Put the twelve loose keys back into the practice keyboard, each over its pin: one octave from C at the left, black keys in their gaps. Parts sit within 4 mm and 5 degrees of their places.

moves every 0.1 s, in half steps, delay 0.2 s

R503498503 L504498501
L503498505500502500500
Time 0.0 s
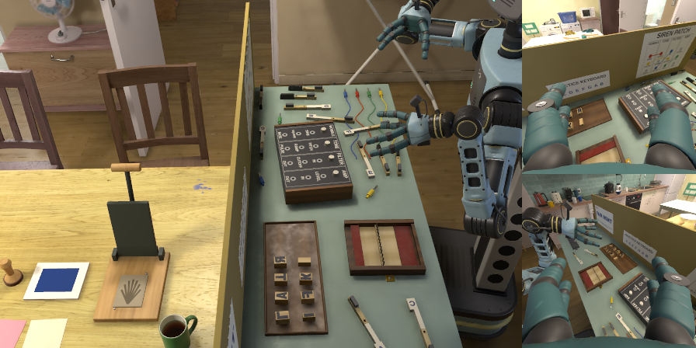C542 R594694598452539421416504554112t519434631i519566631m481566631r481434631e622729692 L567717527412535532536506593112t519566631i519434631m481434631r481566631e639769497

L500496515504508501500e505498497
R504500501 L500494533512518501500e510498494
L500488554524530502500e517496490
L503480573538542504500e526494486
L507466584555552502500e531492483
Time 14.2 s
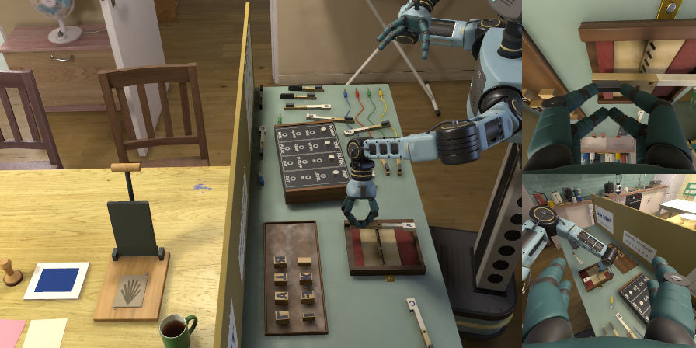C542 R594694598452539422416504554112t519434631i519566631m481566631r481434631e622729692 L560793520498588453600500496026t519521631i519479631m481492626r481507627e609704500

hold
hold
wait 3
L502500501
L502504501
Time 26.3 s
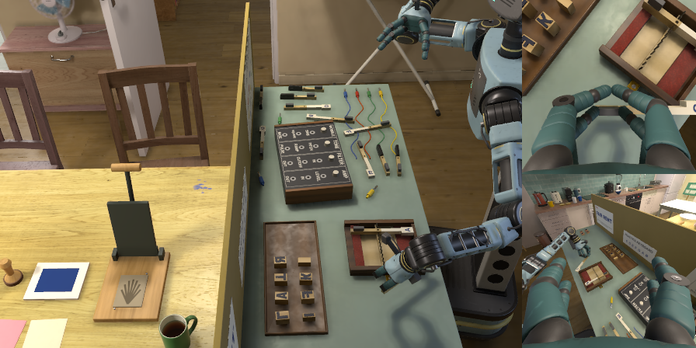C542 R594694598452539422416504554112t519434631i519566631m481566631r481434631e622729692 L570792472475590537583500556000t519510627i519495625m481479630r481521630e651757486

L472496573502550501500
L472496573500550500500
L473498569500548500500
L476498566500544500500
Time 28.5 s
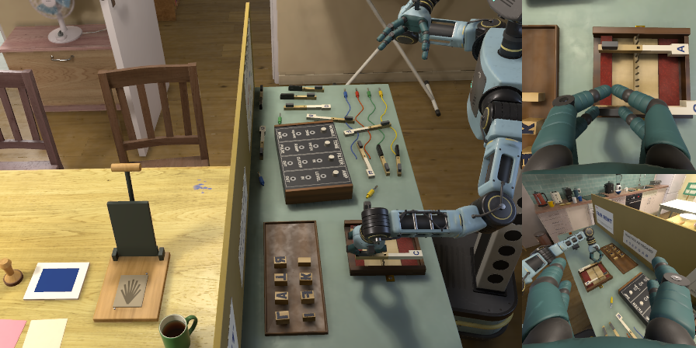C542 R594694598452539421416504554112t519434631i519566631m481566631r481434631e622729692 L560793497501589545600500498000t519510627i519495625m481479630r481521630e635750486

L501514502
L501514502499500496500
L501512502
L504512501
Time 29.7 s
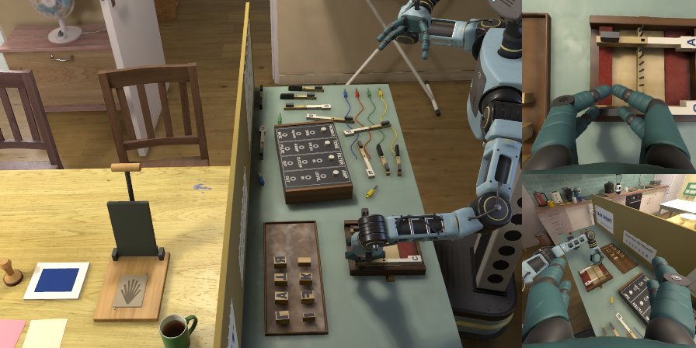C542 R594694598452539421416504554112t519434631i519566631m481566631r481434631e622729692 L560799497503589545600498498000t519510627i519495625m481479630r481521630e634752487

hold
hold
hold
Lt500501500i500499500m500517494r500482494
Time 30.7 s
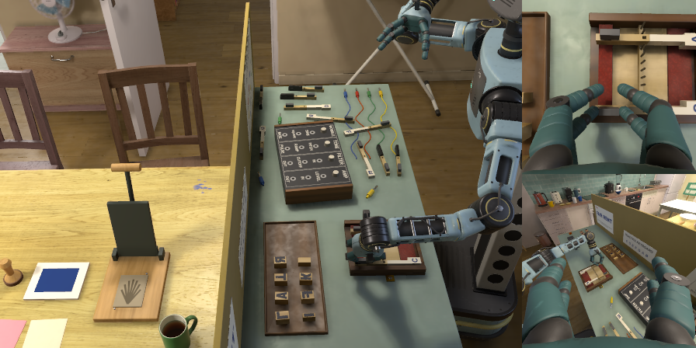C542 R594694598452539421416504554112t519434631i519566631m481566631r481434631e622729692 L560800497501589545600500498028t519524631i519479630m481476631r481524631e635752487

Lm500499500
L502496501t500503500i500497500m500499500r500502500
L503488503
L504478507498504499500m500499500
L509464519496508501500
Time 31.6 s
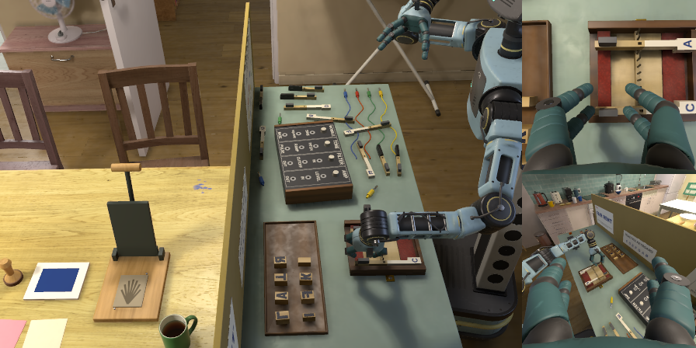C542 R594694598452539421416504554112t519434631i519566631m481566631r481434631e622729692 L561796499502590543600500495042t519529632i519471631m481471631r481529631e635751486

L541494602476544504500
L542500606476546506500
L544502609475546508500
L542502608477546510500
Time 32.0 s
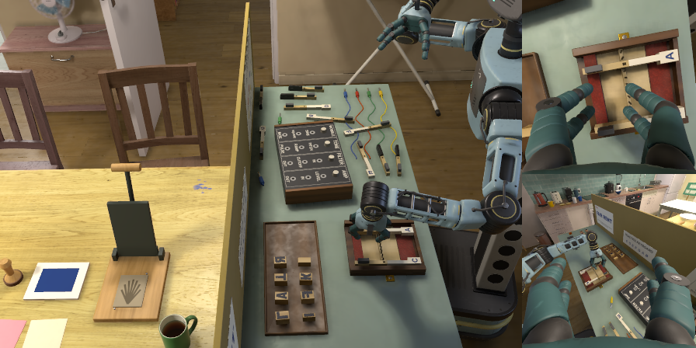C542 R594694598452539421416504554112t519434631i519566631m481566631r481434631e622729692 L566793512507595531597500476042t519529632i519471631m481471631r481529631e637749484

L542500608478546513500
L539500610477546515500
L539500610479546515500
L537500611479546517500
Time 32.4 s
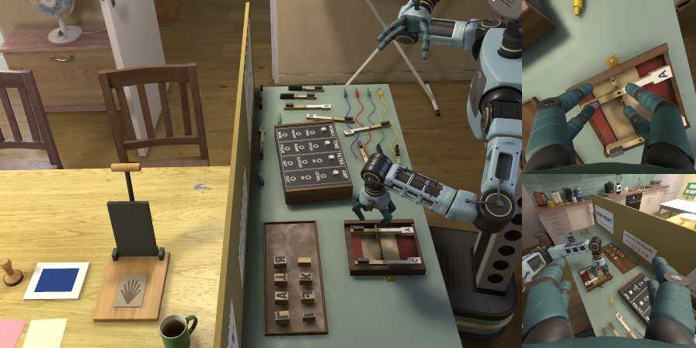C542 R594694598452539422416504554112t519434631i519566631m481566631r481434631e622729692 L573793530508599513586500450042t519529632i519471631m481471631r481529631e634749486

L537498611481546518500e448528540
L537496611482546520500e441518542
L535496611484546521500e436512545
L535496611486546521500e434512553
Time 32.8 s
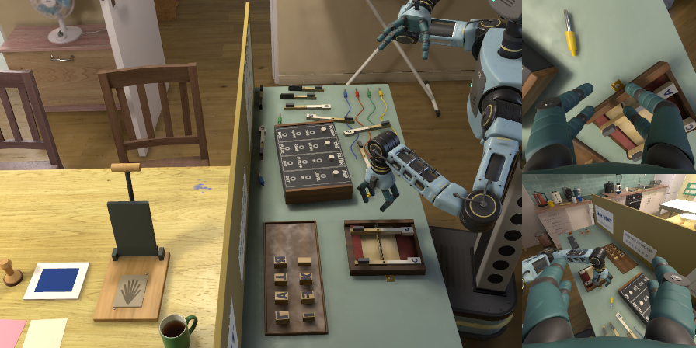C542 R594694598452539422416504554112t519434631i519566631m481566631r481434631e622729692 L578794545502600501573499432042t519529632i519471631m481471631r481529631e628753490

L534496613486548523500e430512562
L536494613488548524500e428508570
L536494615489546524500e426500576
L536494615491546525500e423490581
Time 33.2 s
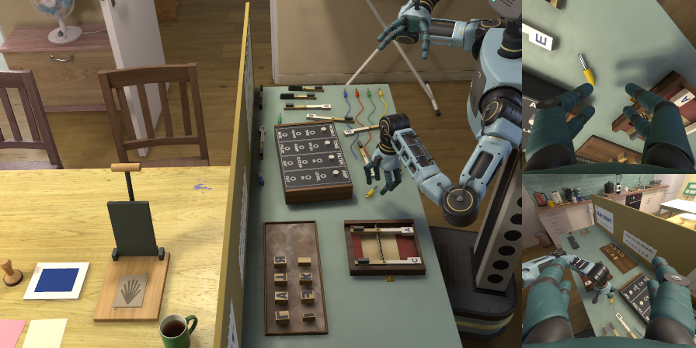C542 R594694598452539422416504554112t519434631i519566631m481566631r481434631e622729692 L582794562489599493554500416042t519529632i519471631m481471631r481529631e618755498

L536494615491546525500e421478587
L535498611493546525500e427472590
L533504602494542523500e437472589
L527514586497534520500e457486576
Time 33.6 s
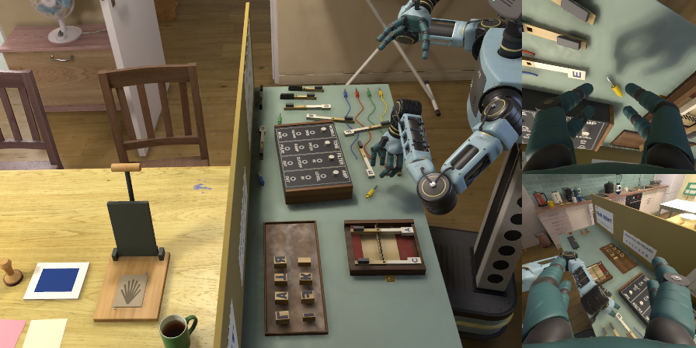C542 R594694598452539422416504554112t519434631i519566631m481566631r481434631e622729692 L587793580474596492531500405042t519529632i519471631m481471631r481529631e606755510

L522522566498526514500
L514522541500516508500
L509518521501510504500
hold
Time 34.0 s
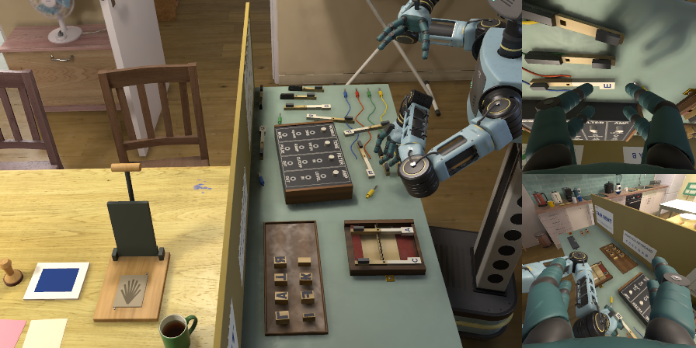C542 R594694598452539421416504554112t519434631i519566631m481566631r481434631e622729692 L591794595461592495511499401042t519529632i519471631m481471631r481529631e598752524

L503506503
hold
hold
hold
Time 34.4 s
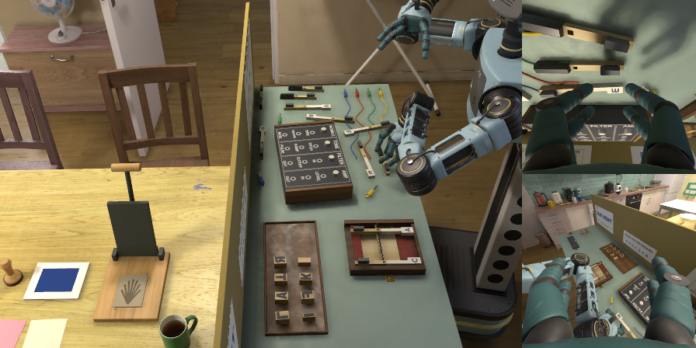C542 R594694598452539421416504554112t519434631i519566631m481566631r481434631e622729692 L592797598459591497507500400042t519529632i519471631m481471631r481529631e597753526

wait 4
L501500498
hold
hold
hold
L502510499
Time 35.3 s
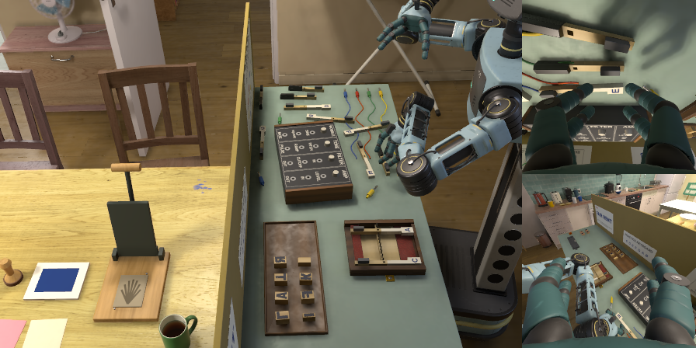C542 R594694598452539421416504554112t519434631i519566631m481566631r481434631e622729692 L592797598460591497507500400042t519529632i519471631m481471631r481529631e598753525

L503520497
L503532497
L501538498
L501536498
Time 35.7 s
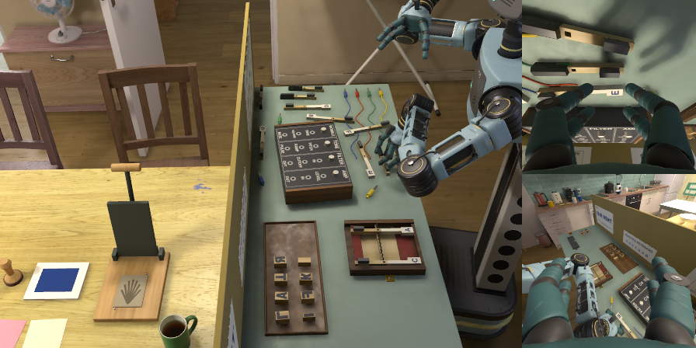C542 R594694598452539421416504554112t519434631i519566631m481566631r481434631e622729692 L592799597460591497507500400042t519529632i519471631m481471631r481529631e598753525

L501530498t500493500i500506500m500506500r500494500
L502520501t500487500i500512500m500512500r500488500
Li500512500m500512500r500488500
L502504501t500496499i500505499m500505499r500495499
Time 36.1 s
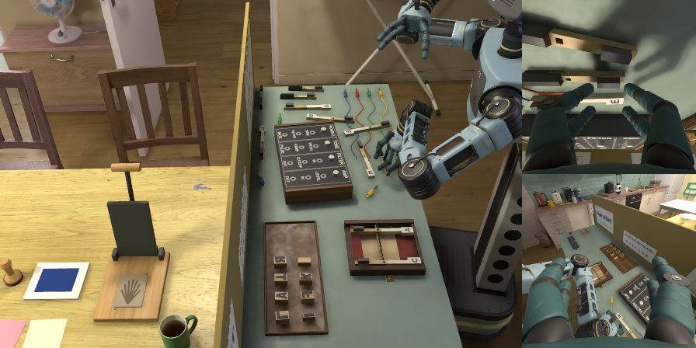C542 R594694598452539421416504554112t519434631i519566631m481566631r481434631e622729692 L592804597460591497507500400036t519526632i519474631m481474631r481527631e599755524

Lt500494497i500509497m500506497r500493497
Lt500490495i500515494m500510495r500489495
Lt500490496m500510496
Lt500489497i500516495m500508497r500492497
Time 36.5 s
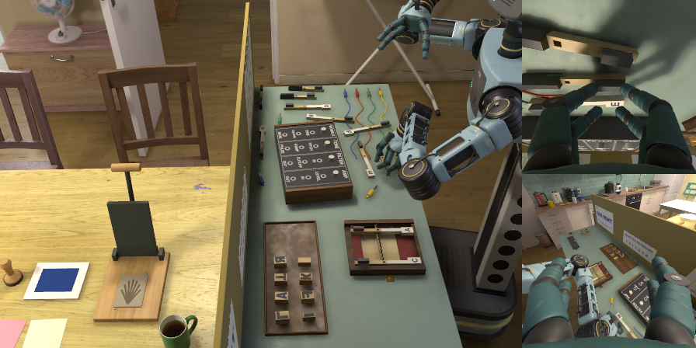C542 R594694598452539421416504554112t519434631i519566631m481566631r481434631e622729692 L592805597460591497507500400026t519521631i519478631m481486629r481514629e599755524

hold
L502492499m500502500
L502484499r500499500
L502472501
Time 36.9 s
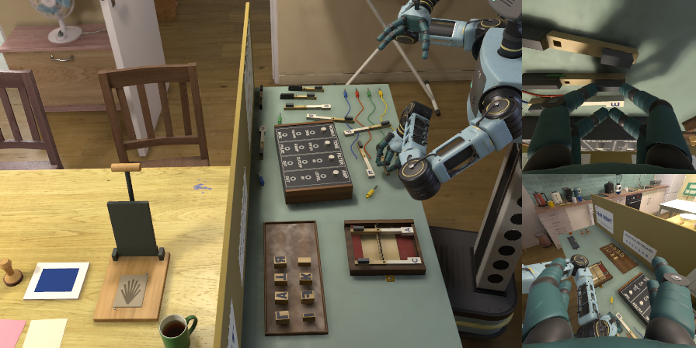C542 R594694598452539421416504554112t519434631i519566631m481566631r481434631e622729692 L592805597460591497507500400026t519520631i519478631m481492626r481507626e599755524

L502466501
L502464501
L502466501
hold
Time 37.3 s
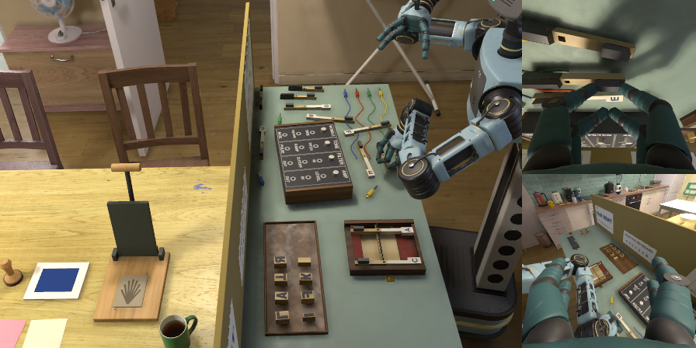C542 R594694598452539421416504554112t519434631i519566631m481566631r481434631e622729692 L592801597460591497507500400026t519520631i519477631m481493627r481507627e599755524

L502486501
hold
hold
hold
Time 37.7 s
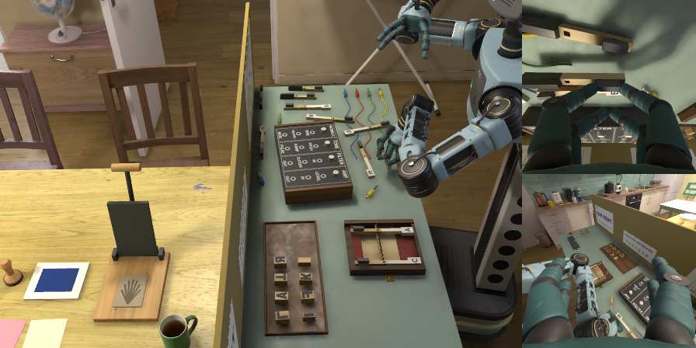C542 R594694598452539421416504554112t519434631i519566631m481566631r481434631e622729692 L592798597460591497507500400026t519520631i519477631m481493627r481507627e598753525

L495490497500504500500
L486480490500508500500
L470464482500520500500
L456452472500530500500
L442448460500540500500
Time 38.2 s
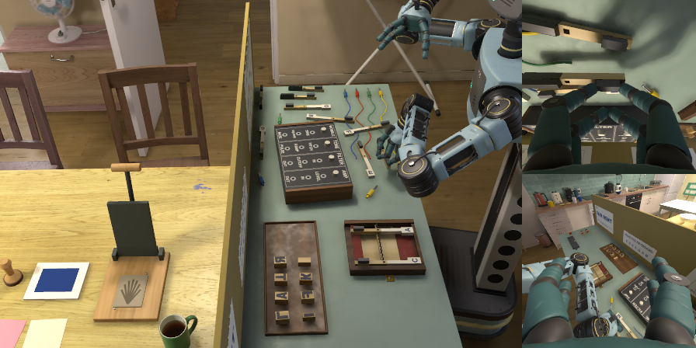C542 R594694598452539421416504554112t519434631i519566631m481566631r481434631e622729692 L590796596460591498505500400026t519520631i519477631m481493627r481507627e598751522

L434452452502546501500
L432466445501550502500
L434480443501552502500
L439490440499554502500
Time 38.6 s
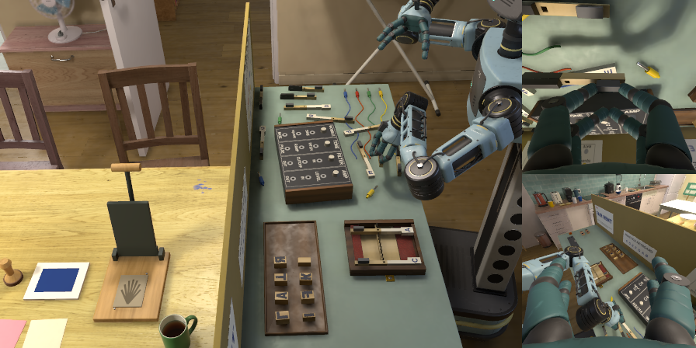C542 R594694598452539421416504554112t519434631i519566631m481566631r481434631e622729692 L583790592460592505487500401026t519520631i519477631m481493627r481507627e600745513

L442496437500554500500
L447498436500554500500
L451498433500554500500
L456498431500554500500
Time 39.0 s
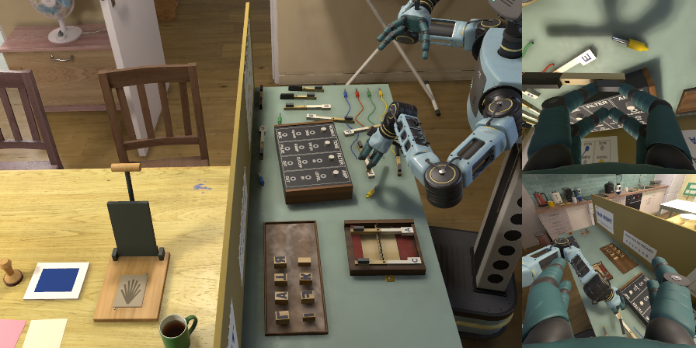C542 R594694598452539421416504554112t519434631i519566631m481566631r481434631e622729692 L573788583463592517459501409026t519520631i519477631m481493627r481507627e608738499

L461498428499554502500
L466498427499554502500
L470498424499554502500
L475498423500554500500
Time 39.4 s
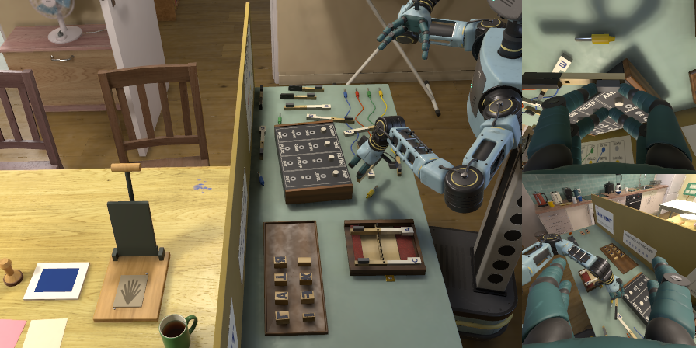C542 R594694598452539421416504554112t519434631i519566631m481566631r481434631e622729692 L565788572471592527434501425026t519520631i519477631m481493627r481507627e617733490

L480496420500554500500
L485498417500554500500t500491497i500517494
L487498416500554500500
L494498414500554500500
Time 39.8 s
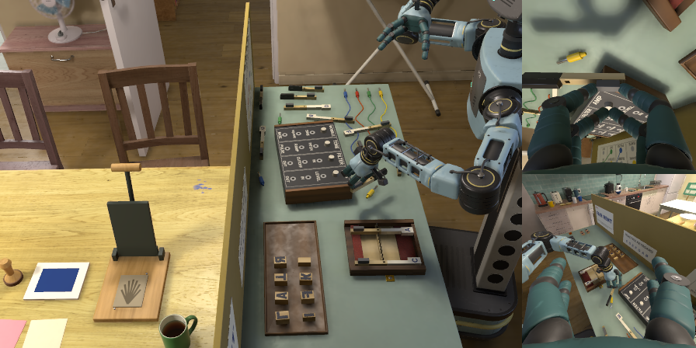C542 R594694598452539421416504554112t519434631i519566631m481566631r481434631e622729692 L560787558481592535413501450026t519520631i519477631m481493627r481507627e625729484

L499498411500554500500
L503500410500554500500
L505506412498552499500
L507514425498544499500
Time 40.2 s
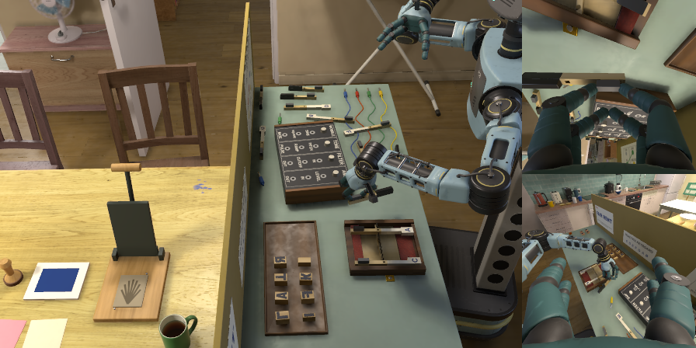C542 R594694598452539421416504554112t519434631i519566631m481566631r481434631e622729692 L559788544492591540403502477026t519520631i519478631m481493627r481507627e629727483

L507524442498534499500
L508524463500522500500
L505522481
L504512493
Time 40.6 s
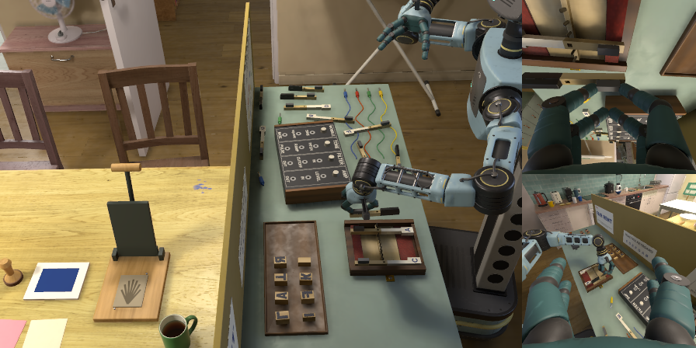C542 R594694598452539421416504554112t519434631i519566631m481566631r481434631e622729692 L560789534501591540400502498026t519520631i519478631m481493627r481507627e629727482

L502506499498502501500
hold
hold
hold
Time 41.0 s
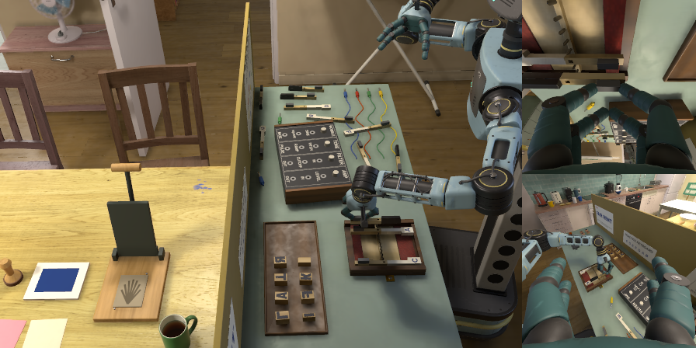C542 R594694598452539421416504554112t519434631i519566631m481566631r481434631e622729692 L560792531503591540400502504026t519520631i519478631m481493627r481507627e629728482

hold
hold
hold
hold
L503498503
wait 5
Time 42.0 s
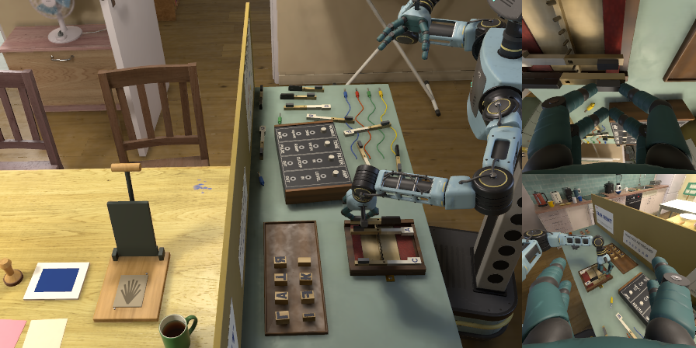C542 R594694598452539421416504554112t519434631i519566631m481566631r481434631e622729692 L560793531503592540400502504026t519520631i519478631m481493627r481507627e629728482

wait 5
L502500501502500499500
L504502501
L502506501
L502510501501498498500
L502512501501498496500
L502514501
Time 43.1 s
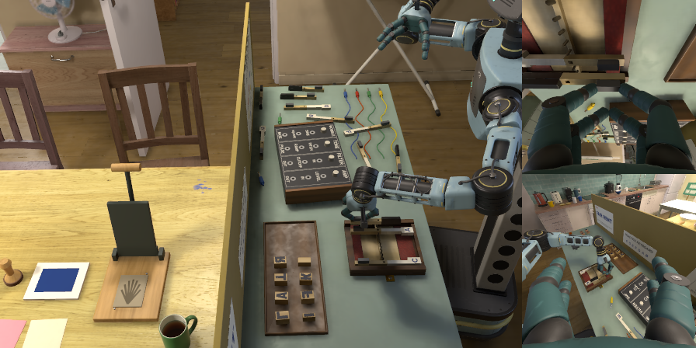C542 R594694598452539421416504554112t519434631i519566631m481566631r481434631e622729692 L560793531504591541400502504026t519520631i519478631m481493627r481507627e629728482

L502514501t500491498i500518494
L502514501
L502512501
L501512502
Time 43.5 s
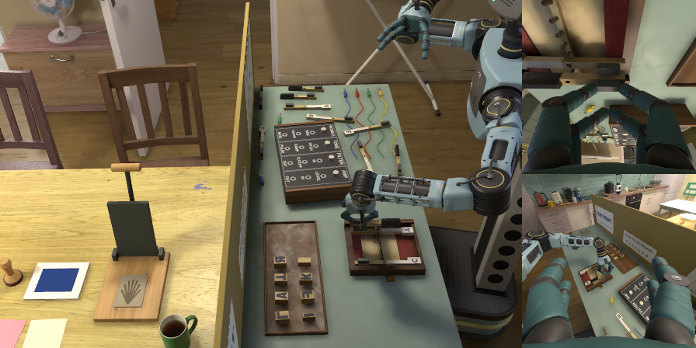C542 R594694598452539421416504554112t519434631i519566631m481566631r481434631e622729692 L560796531505591541400504503026t519521631i519478631m481493627r481507627e628729483

L503512503
L504512501499500502500
L504512501499500504500
L504512499498500506500
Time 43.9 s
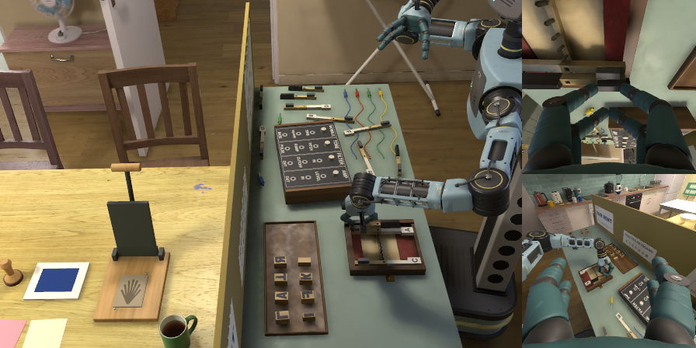C542 R594694598452539421416504554112t519434631i519566631m481566631r481434631e622729692 L560798531505591541400504503026t519521631i519478631m481493627r481507627e628729483

L504510501
hold
hold
hold
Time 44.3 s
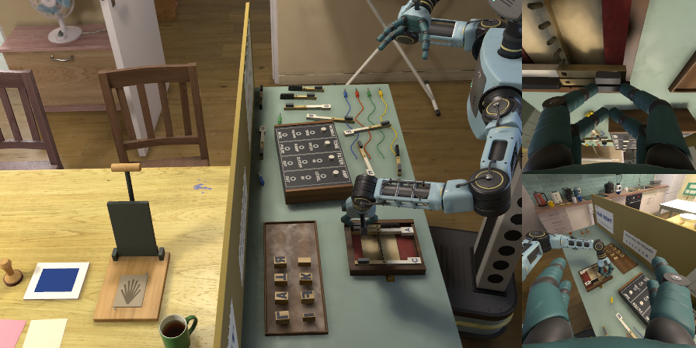C542 R594694598452539421416504554112t519434631i519566631m481566631r481434631e622729692 L561800531503591541400502503026t519521631i519478631m481493627r481507627e628729483

Li500515495
Lt500496499i500507498
Lt500501500i500499500m500499500r500501500
Lt500503500i500497500m500497500r500503500
Lt500505500i500496500m500495501r500505501
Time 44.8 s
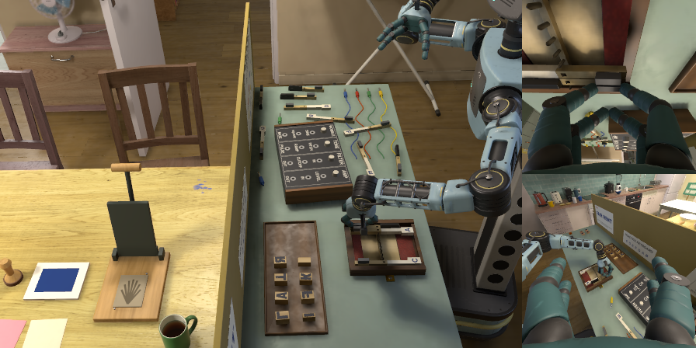C542 R594694598452539421416504554112t519434631i519566631m481566631r481434631e622729692 L561800531503591541400501503026t519521631i519478631m481493627r481507627e628729483

Lt500507500i500493500m500487503r500513503
Lt500504500i500496500m500486503r500514503
Li500499500m500487503r500513503
Lm500491502r500509502
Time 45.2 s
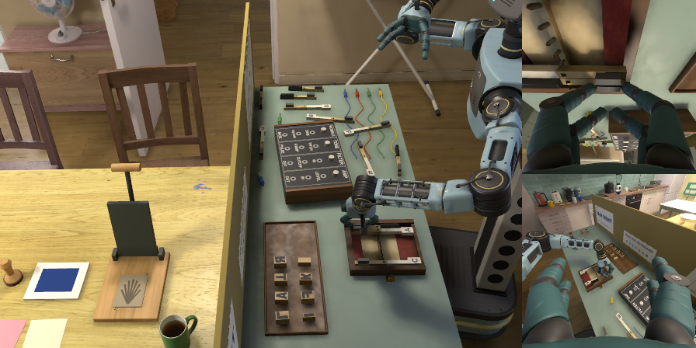C542 R594694598452539421416504554112t519434631i519566631m481566631r481434631e622729692 L561800531503591541400502503039t519527632i519472631m481484629r481515629e628729483

L504492501t500501500i500499500m500493501r500507501
L503484503
L507470514m500497500r500503500
L512456532
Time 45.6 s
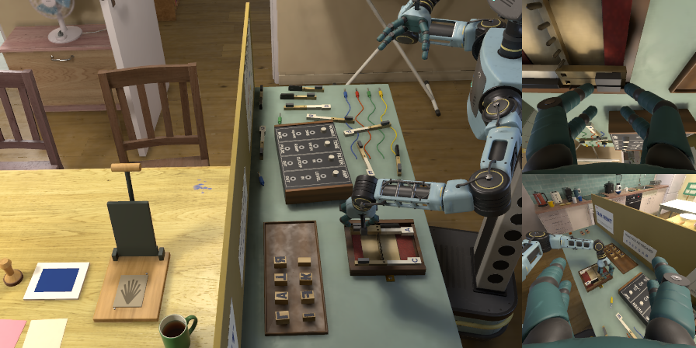C542 R594694598452539421416504554112t519434631i519566631m481566631r481434631e622729692 L561800531503591541400502503040t519528632i519472631m481473631r481527631e629729483

L522454564502498501500
L531460593502496501500
L542474617502494501500
L546486632502492501500e474508512
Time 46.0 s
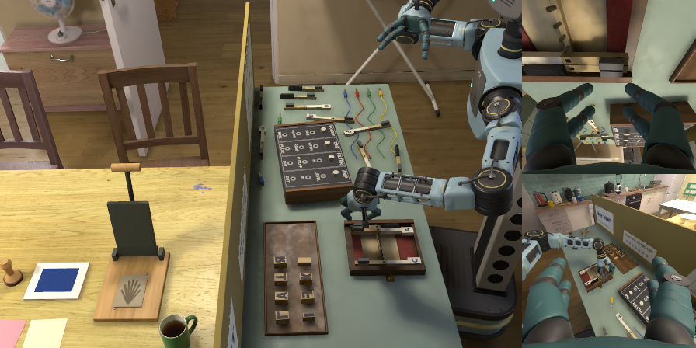C542 R594694598452539421416504554112t519434631i519566631m481566631r481434631e622729692 L562795535502591541400501503042t519529632i519471631m481471631r481529631e629728482

L548492639502492501500
L549496643502492501500
L550496646502492501500
L550498646502492501500
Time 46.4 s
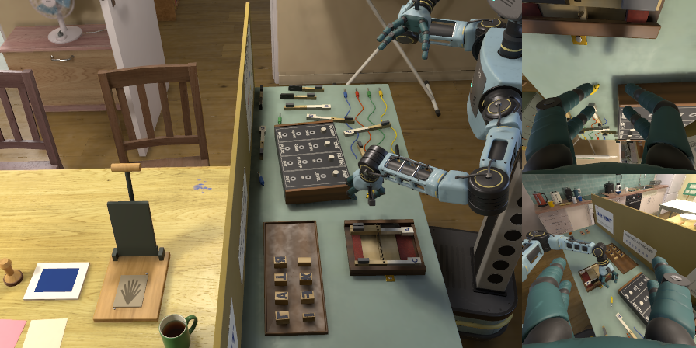C542 R594694598452539421416504554112t519434631i519566631m481566631r481434631e622729692 L568792554500591541400501499042t519529632i519471631m481471631r481529631e626729484

L550496646504492501500
L550498646504492501500e425532565
L550498646504492501500
L551498644502492501500
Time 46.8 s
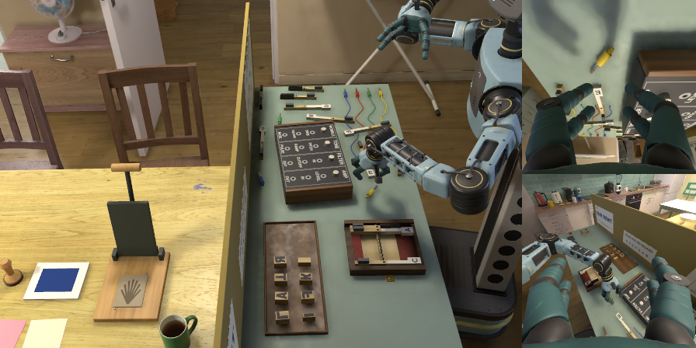C542 R594694598452539422416504554112t519434631i519566631m481566631r481434631e622729692 L575792577499591541400501494042t519529632i519471631m481471631r481529631e617734490

L553498644502492501500
L551496644502490501500
L550496646504490501500
L550496646504492501500
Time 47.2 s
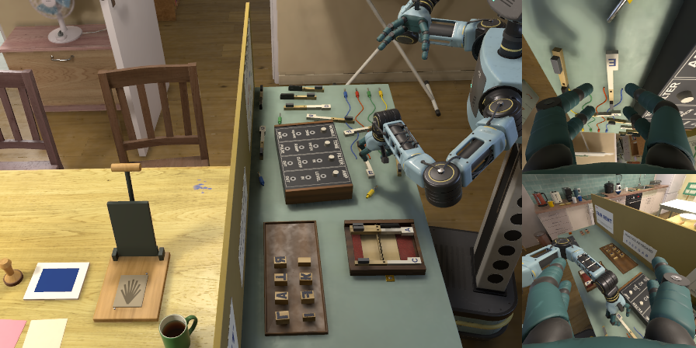C542 R594694598452539422416504554112t519434631i519566631m481566631r481434631e622729692 L584792602496591542401501490042t519529632i519471631m481471631r481529631e602741507

L550498646504492501500
L551498644502492501500
L551498644502492501500
L551498644501492502500
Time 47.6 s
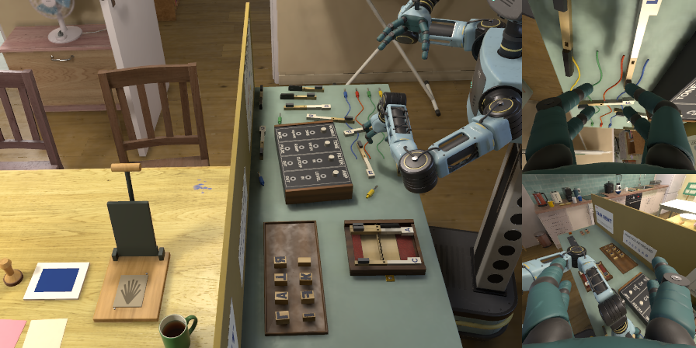C542 R594694598452539422416504554112t519434631i519566631m481566631r481434631e622729692 L591792625494590543401501485042t519529632i519471631m481471631r481529631e594746528

L550500639501492502500
L549504635503492503500
L541512618504492501500
L535522596
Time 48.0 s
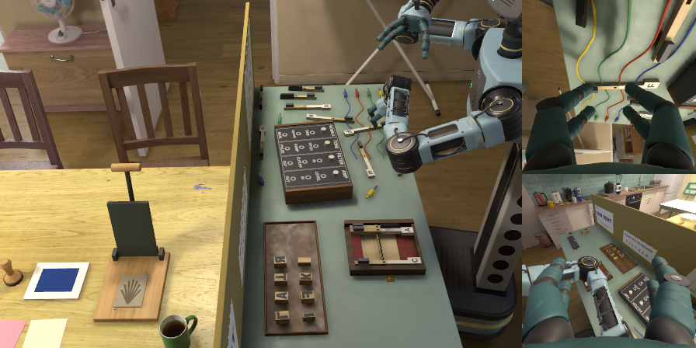C542 R594694598452539422416504554112t519434631i519566631m481566631r481434631e622729692 L598792645492590543402500481042t519529632i519471631m481471631r481529631e592748546

L522526564502496501500
L514524535
L505516514
hold
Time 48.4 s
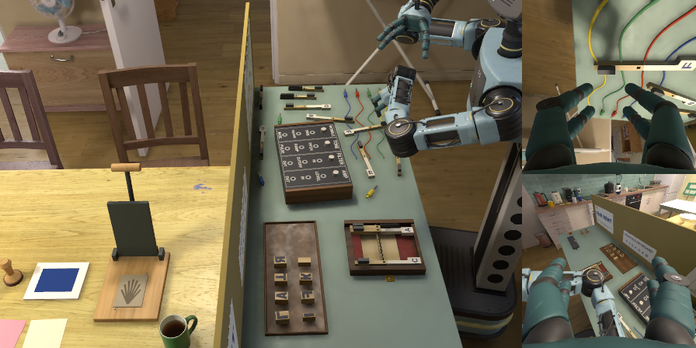C542 R594694598452539421416504554112t519434631i519566631m481566631r481434631e622729692 L604795663490590543402500478042t519529632i519471631m481471631r481529631e596750565

hold
hold
L501500498
hold
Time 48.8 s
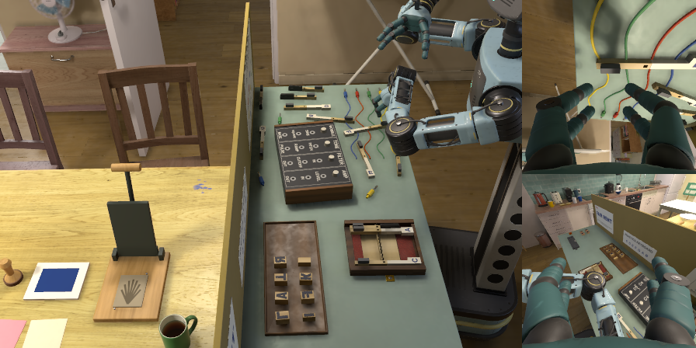C542 R594694598452539421416504554112t519434631i519566631m481566631r481434631e622729692 L604796664490589544403500478042t519529632i519471631m481471631r481529631e596750565

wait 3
L501500496
hold
L501500496
hold
hold
L501510498
L501522496500498500500
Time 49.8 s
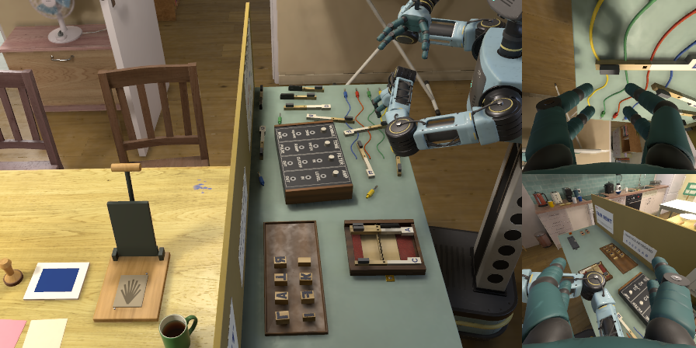C542 R594694598452539421416504554112t519434631i519566631m481566631r481434631e622729692 L604797664490589544403500478042t519529632i519471631m481471631r481529631e596750565

L499534496
L501538496
L501536498
L501530498t500493499i500506500m500506500r500494500
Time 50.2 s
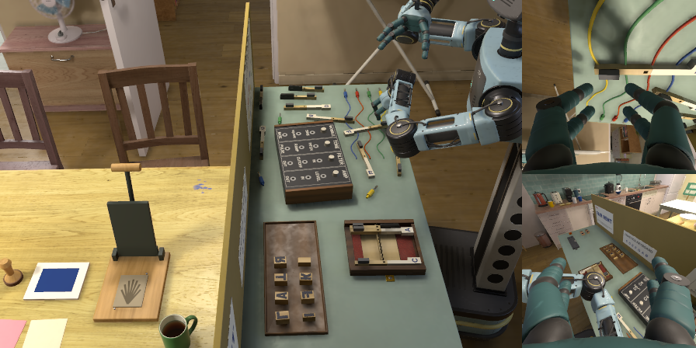C542 R594694598452539421416504554112t519434631i519566631m481566631r481434631e622729692 L604801663490590543403500477042t519529632i519471631m481471631r481529631e597752564

L501520498t500487499i500512500m500512500r500488500
Li500512500m500512500r500488500
L502504499t500497499i500505499m500505499r500496499
Lt500496498i500510496m500506497r500494497
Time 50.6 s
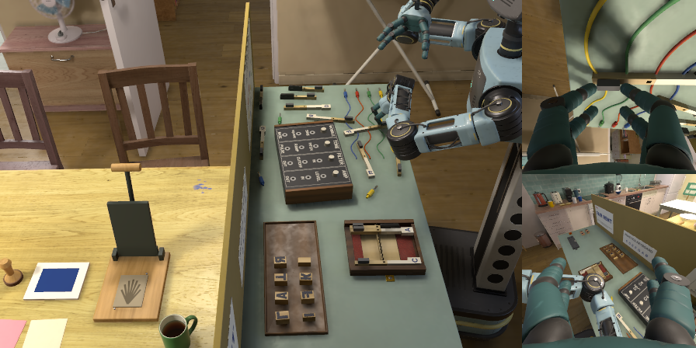C542 R594694598452539421416504554112t519434631i519566631m481566631r481434631e622729692 L604805663490590543403500477027t519521631i519477632m481480631r481520631e598754564

Lt500492497i500515494m500510496r500490496
hold
Lt500489497i500515495m500508497r500492497
Lm500504499r500496499
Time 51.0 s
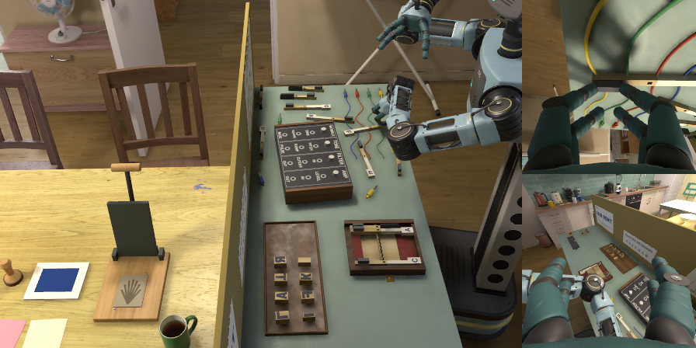C542 R594694598452539421416504554112t519434631i519566631m481566631r481434631e622729692 L604805663490590543403500477026t519521631i519478631m481488628r481513628e598754564

L501492498
L502484499
L502474499
L502466499e491480502
